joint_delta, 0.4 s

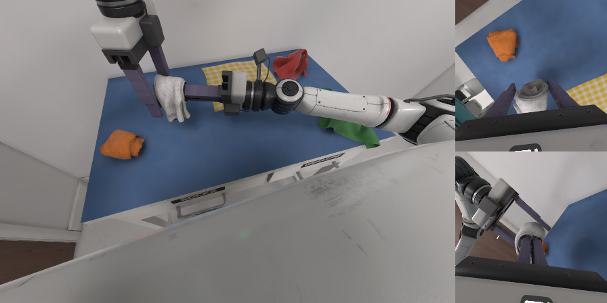R joints 53 57 -67 121 140 -7 166, 471 -2 901, 40 92 0, 49 -22 -84, 4. L joints 110 13 -94 78 109 -95 -49, 482 29 883, 0 0 -100, 92 -40 0, 84. Torso joints 182. Base. Head -19 58. Camera 135 -22 1137, 50 -17 -85, -32 -95 0

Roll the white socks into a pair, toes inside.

R500500500500500500501501 L500500500500500500500492 B500500500
